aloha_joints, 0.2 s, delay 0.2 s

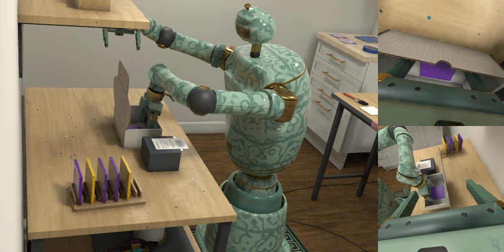R joints 110 32 -56 63 -94 109 -85, 616 -124 312, 1 82 -58, 100 2 5, 110. L joints 111 14 -96 97 -127 101 -125, 530 11 37, 20 1 -98, -5 100 0, 110. Torso joints 204. Base. Camera 907 1595 828, -30 -85 -43, -95 27 13
[1.938, 0.241, -1.684, 1.685, -2.220, 1.760, -2.179, 1.00, 1.916, 0.551, -0.981, 1.104, -1.636, 1.903, -1.481, 1.00, 0.204, 0.000, 0.000, 0.000]

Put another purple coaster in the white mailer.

[2.047, 0.356, -1.592, 1.797, -2.211, 1.894, -2.002, 1.00, 1.916, 0.551, -0.980, 1.106, -1.636, 1.902, -1.479, 1.00, 0.204, 0.000, 0.000, 0.000]
